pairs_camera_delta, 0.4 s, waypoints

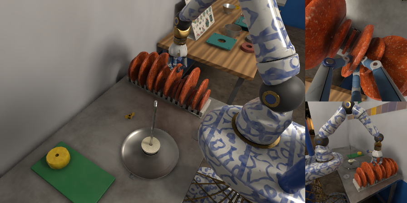R 112 -165 1005, -7 70 71, -84 -42 34, 5, tips 0 -17 146, 4 4 145, -7 5 144. Base. Camera 767, 7 -70 -71

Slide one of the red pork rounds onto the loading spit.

position x=+19 y=-103 z=-111 grip=+12 thumb thumb_x=+0 thumb_y=+24 thumb_z=-14 index index_x=-22 index_y=-18 index_z=-21 middle middle_x=+23 middle_y=-14 middle_z=-19
